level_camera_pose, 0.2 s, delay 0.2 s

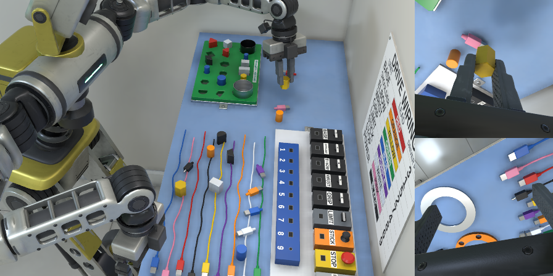R -119 817 522, 0 100 0, 36 0 93, 110. L 220 860 1146, 10 97 -22, 93 -1 38, 21. Base. Camera 1800, 0 69 72, 100 0 0
R470704381500600500536500593110 L555715537510597478593499538021 B500500500

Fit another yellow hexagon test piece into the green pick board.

R470705381 L529715546498597476600500493000
